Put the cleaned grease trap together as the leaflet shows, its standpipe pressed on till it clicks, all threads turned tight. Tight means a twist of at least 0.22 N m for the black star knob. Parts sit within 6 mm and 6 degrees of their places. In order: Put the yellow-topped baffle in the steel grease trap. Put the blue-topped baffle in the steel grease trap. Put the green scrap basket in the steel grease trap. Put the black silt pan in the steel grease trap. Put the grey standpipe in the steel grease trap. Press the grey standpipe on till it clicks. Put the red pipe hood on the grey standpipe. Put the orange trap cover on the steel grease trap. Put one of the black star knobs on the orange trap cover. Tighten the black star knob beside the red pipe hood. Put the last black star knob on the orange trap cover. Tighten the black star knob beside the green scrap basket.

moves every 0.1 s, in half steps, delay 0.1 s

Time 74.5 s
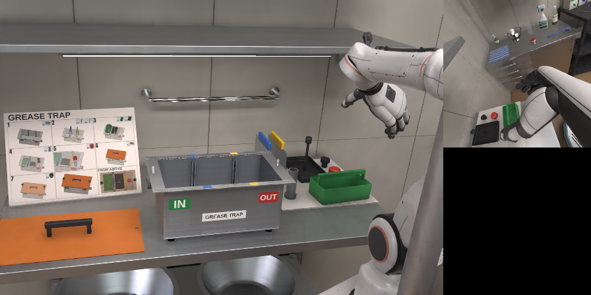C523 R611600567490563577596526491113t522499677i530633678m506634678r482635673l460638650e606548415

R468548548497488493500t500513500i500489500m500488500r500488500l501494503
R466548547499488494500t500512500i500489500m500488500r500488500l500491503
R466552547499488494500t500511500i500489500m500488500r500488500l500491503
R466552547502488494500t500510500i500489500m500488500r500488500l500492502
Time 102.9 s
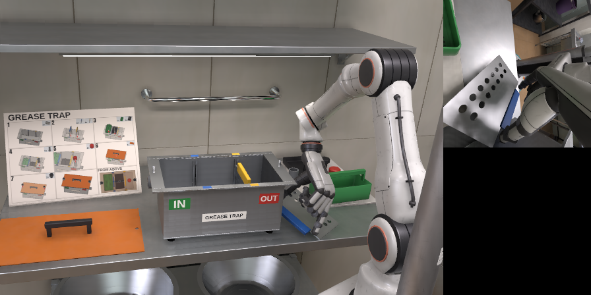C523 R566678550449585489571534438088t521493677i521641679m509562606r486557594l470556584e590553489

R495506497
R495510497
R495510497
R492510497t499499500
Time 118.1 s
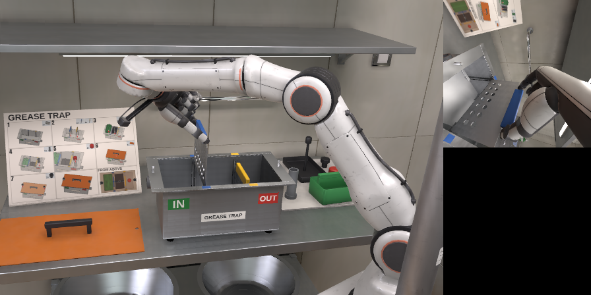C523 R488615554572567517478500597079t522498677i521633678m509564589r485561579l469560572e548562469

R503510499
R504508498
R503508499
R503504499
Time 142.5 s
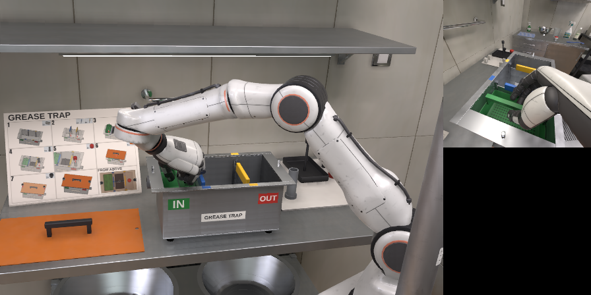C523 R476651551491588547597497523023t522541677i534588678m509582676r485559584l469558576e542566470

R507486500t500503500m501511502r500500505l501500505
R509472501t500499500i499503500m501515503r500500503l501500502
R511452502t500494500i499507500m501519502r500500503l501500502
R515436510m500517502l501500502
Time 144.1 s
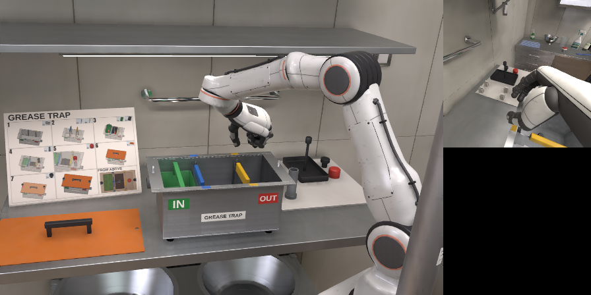C523 R532639598493588547597495524038t522537677i533596678m509596678r486557594l470555585e570554481

R599514578
R600512581504502498500
R596510579505502496500
R596510579503502495500
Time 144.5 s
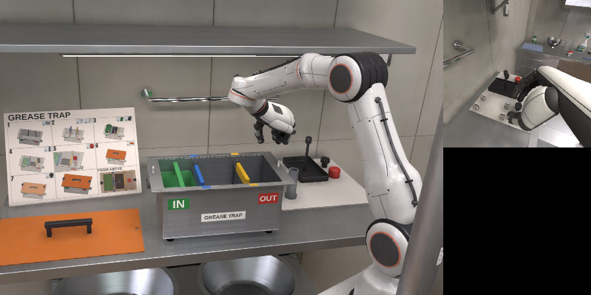C523 R550641613494588548597493524038t522537677i533596678m509596678r486557594l470555585e574555486

R598510580503502495500
R598504580506502494500
R600500581
R596494579502502497500
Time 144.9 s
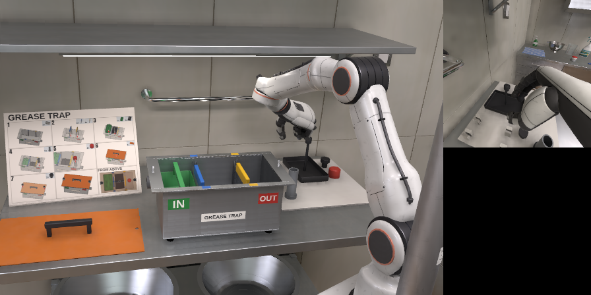C523 R572643631498587549597490523038t522537677i533596678m509596678r486557594l470555585e578559495

R592486575497502501500
R582484569491502506500
R557492552488500511500
R529502532486498514500
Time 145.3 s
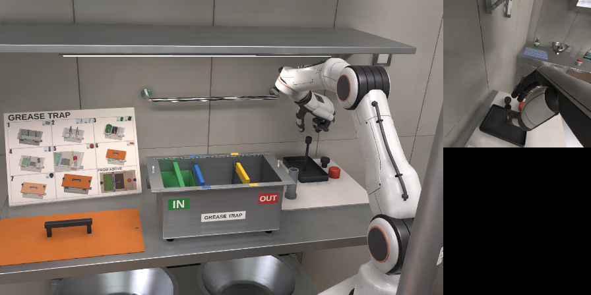C523 R591641647494590543597495523038t522537677i533596678m509596678r486557594l470555585e585567508

R512504515492498509500
hold
R499498497500500500500
hold
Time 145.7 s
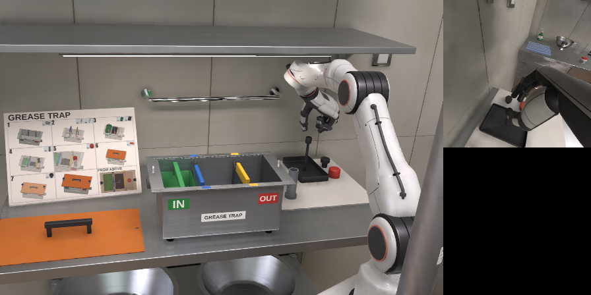C523 R592642649490592539597500524038t522537677i533596678m509596678r486557594l470555585e586570511

hold
hold
hold
R498496496
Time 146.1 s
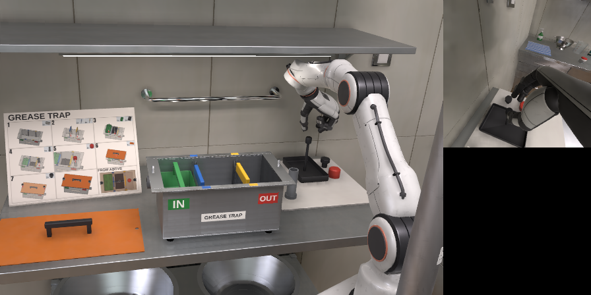C523 R592642649490592538597501524038t522537677i533596678m509596678r486557594l470555585e586570511

R496496495
hold
hold
hold
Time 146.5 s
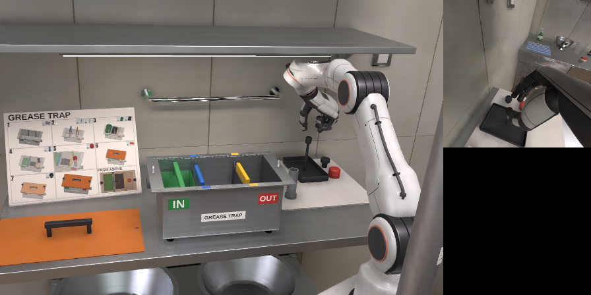C523 R591642649490592539597501524038t522537677i533596678m509596678r486557594l470555585e586570510

R499518502
R497536505
R496544507
R496536507503498499500t500503500i500497500m500496500
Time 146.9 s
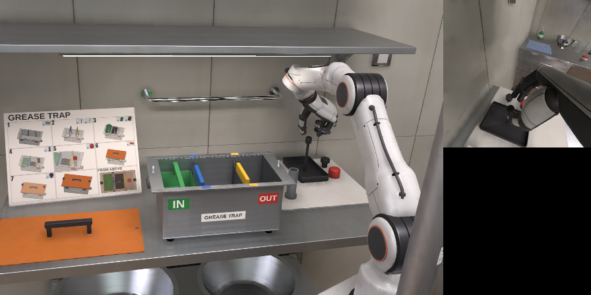C523 R591648650490592538597501524038t522537677i533596678m509596678r486557594l470555585e586572513

R497530505t500503499i500498499m500498499
R498524503t500510498i500495499m499495498r500501497l500500498
R499518502t500503500i500497500m500497500r500500499l501500500
R500514500t500504499i500498500m500497499r500500498l501500499
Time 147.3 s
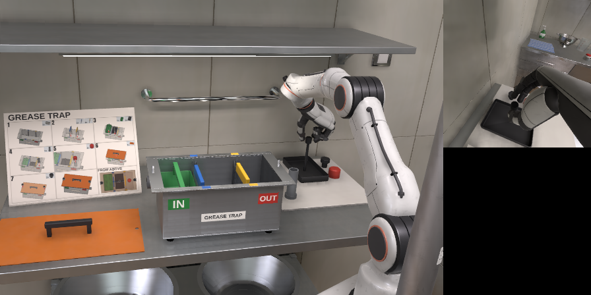C523 R590654651490591539597500524026t522544676i533591677m509592677r486557592l470555583e585574514

R500508500t500497501i500500501m500500501r500500501l500500501
Rt500502500i500496500m500496500r500500501l500500501
Rt500501501
Rt500503500i500494500m500495500
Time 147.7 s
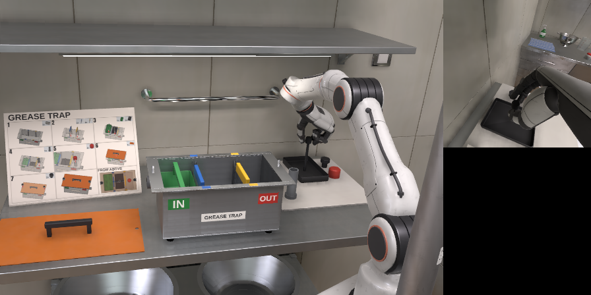C523 R590656652490591539597500524024t522544676i533589678m509589678r486557594l469555584e585575515

Rt500503500i500495500m500495500
Rt500504500i500495500
Rt500499500i500495500m500501500
Ri500495500
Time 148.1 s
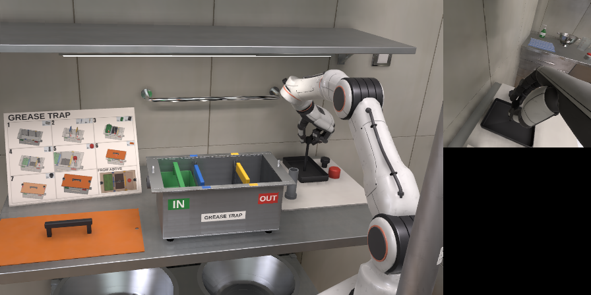C523 R590656652490591539597500524018t522545677i534583678m509586678r486557594l470555585e585575515

Rt500506498i500498499m500496498r500500499
Rt501516496i499495497m499492497r500500496l501501497
Ri499496498l501501496
Rt501515496i499495498m499493498r500500496
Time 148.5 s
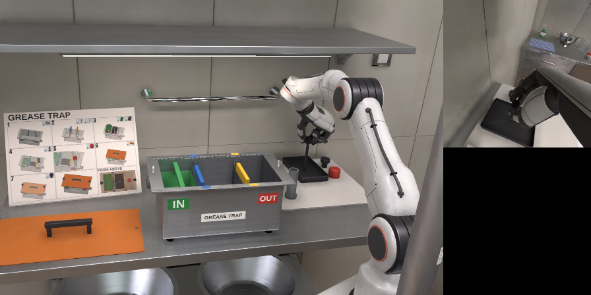C523 R590656652490591539597500524015t522547676i534582678m509585677r486557591l470556582e585575515

R501494496t501515496i498494498m500492497r500500496l501501496
R500480493r500500496
R501466484500496500500i499493498r500501496l501501497
R507462454500492500500t502516495m500491496r500501496l500501497
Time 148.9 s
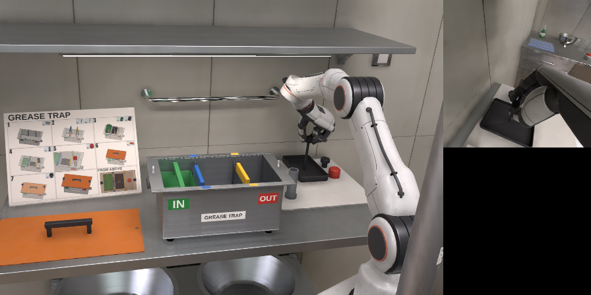C523 R590654651490591539597500525015t521547676i533582678m509585678r486557587l470557578e585574514

R516470419500490500500r500501496l500501497
R523478393500488500500t502519494i498492497m499490496r500501496l500501497
R530484383499488502500t502521493i498490496m499489495l500501497
R537482380499490502500r499501497
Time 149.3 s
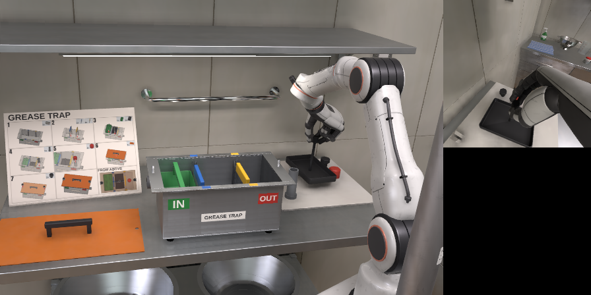C523 R594648633487591539595500533014t522548676i534582678m509585678r486558582l470558574e589560499

R539474380497492501500r499502498l500501498
R538464379i498491497
R533456378498498499500
R522446380498496499500
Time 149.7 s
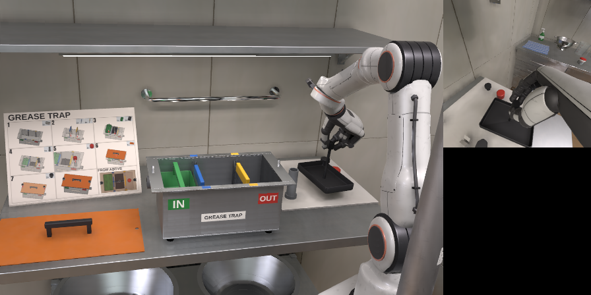C523 R601642607484591538593500537014t522548676i534581677m509585677r486560580l469560572e595546475

R511438382
R492426393
R472414409496502499500
R443408433496506499500
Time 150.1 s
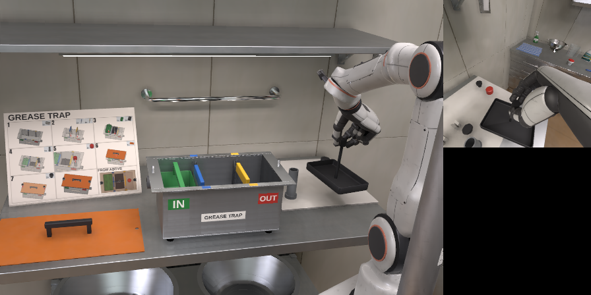C523 R601626581484591539592499538014t522548676i534581678m509585678r486560580l469560572e600542442

R420408454496506502500
R402416471496506502500
R390422477497506501500
R382438482497508501500
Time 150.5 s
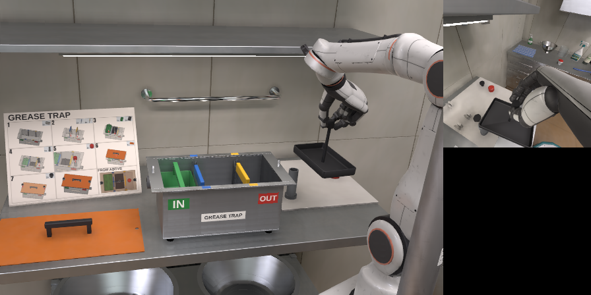C523 R585610574487591539594499534014t522548676i534581678m509585678r486560580l469560572e603542437

R375448482496508502500
R372466479496506502500
R371478474499506502500
R368490467499506502500
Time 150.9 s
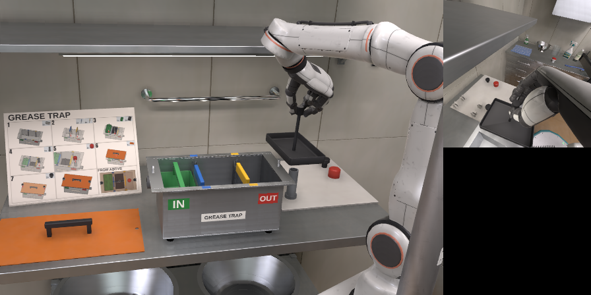C523 R559600569490591539596499527014t522548676i534581678m509585678r486560580l469560572e599542447

R370498464498504503500
R370508464498502503500
R371518467499502502500
R378526474499502502500
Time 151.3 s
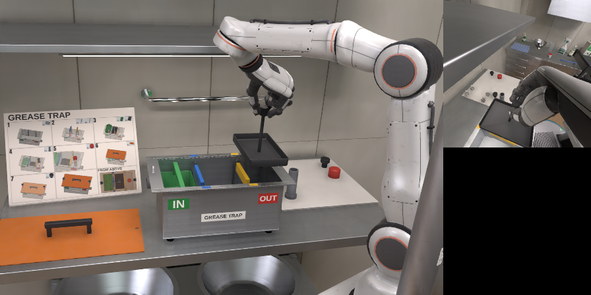C523 R531601561492591540597499523014t522548676i534581678m509585678r486560580l469560572e587543457

R391530480499502504500
R411528486499502504500
R435522490
R463512494
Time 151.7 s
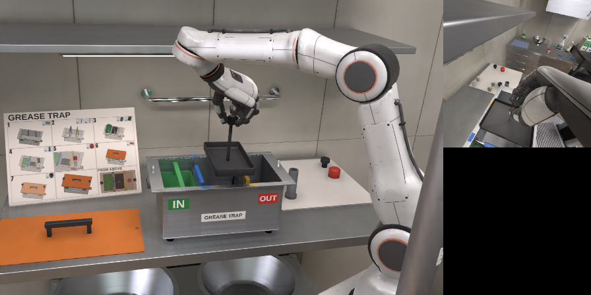C523 R510607558493591540598499521014t522548676i534581678m509585677r486560580l469560572e572548464

R487502498
hold
hold
hold
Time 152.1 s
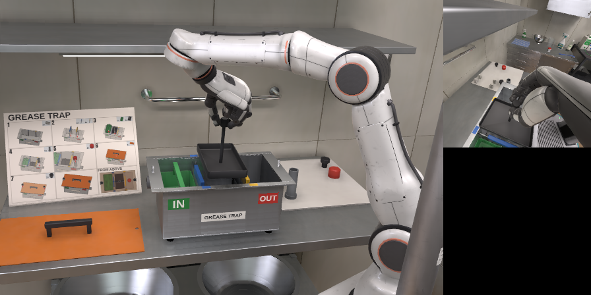C523 R506608557492591540598500521014t522548676i534581678m509585678r486560580l469560572e568549465

hold
hold
R504498501
Rm500488495r500502499
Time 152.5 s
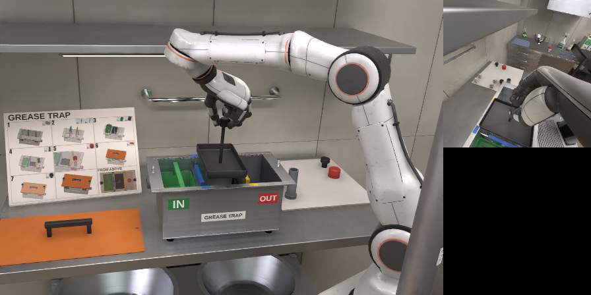C523 R506608557492591540598500521014t522548676i534581678m509585678r486560580l469560572e568549465

R504496501
hold
hold
R503500499
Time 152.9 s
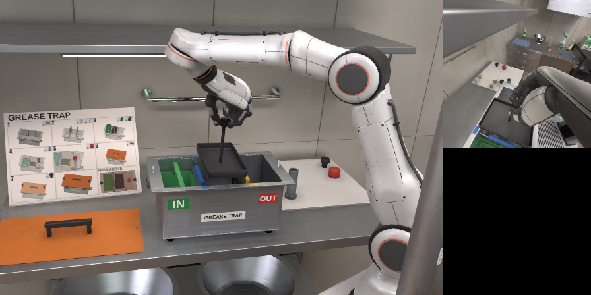C523 R507608558492591540598500521014t522548676i534581678m509585678r486561579l469560572e569549466

R503504499498500496500
R503508499496502495500
R502508501498502496500
R503510499497500498500
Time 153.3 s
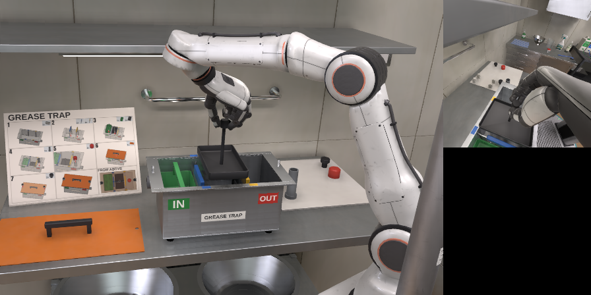C523 R507610558494592538598498521014t522548676i534581678m509585678r486561579l469560572e567550466

R503510499
R503508499t503520494
R504508498
R504508498
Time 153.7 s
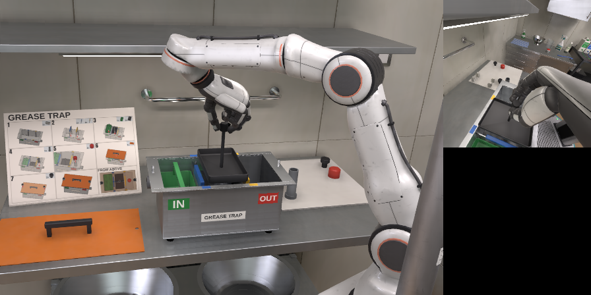C523 R506612558495593537598497521014t522548676i534581678m509585678r486561579l469560572e566551467

R504508498
R503508499
R503508499
R503508499
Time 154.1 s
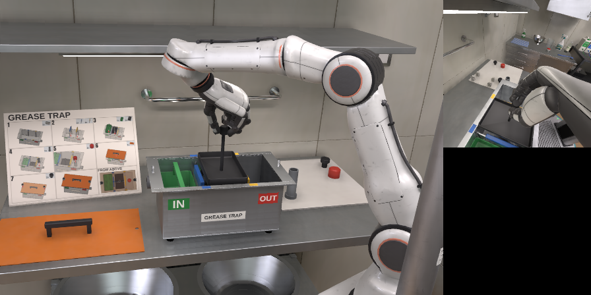C523 R506615558495593537598497521014t522548676i534581678m509585678r486561579l469560572e566551467

R504508498
R504508498
hold
hold
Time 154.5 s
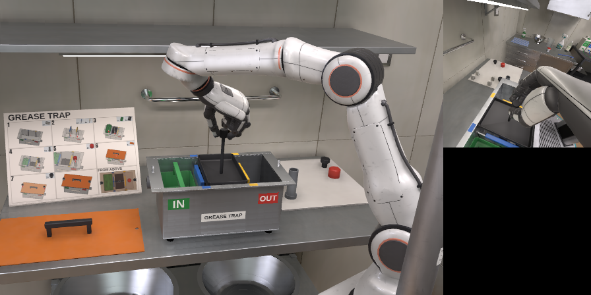C523 R507617558495593537598497521014t522548676i534581678m509585678r486561579l469560572e566551467

hold
hold
R503508499498500499500
R503522499
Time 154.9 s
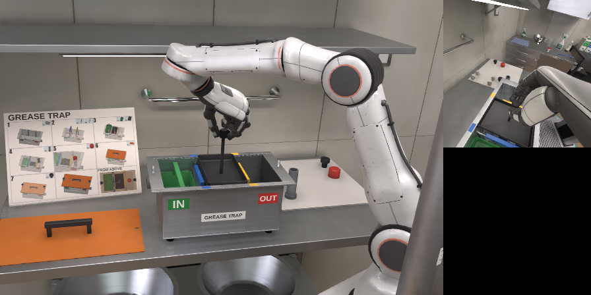C523 R507618558495593536598497521014t522548676i534581678m509585678r486561579l469560572e566551467

R503536499499500497500
R503546499499498497500
R503562499498498499500
R503570499
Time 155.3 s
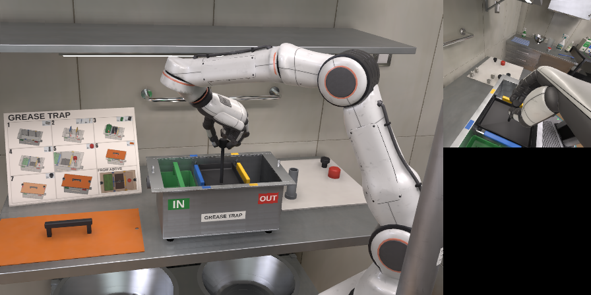C523 R506627558496593536598496522014t522548676i534581678m509585678r486561579l469560572e564552468

R504572498
R504572498
R504564498
R504554498
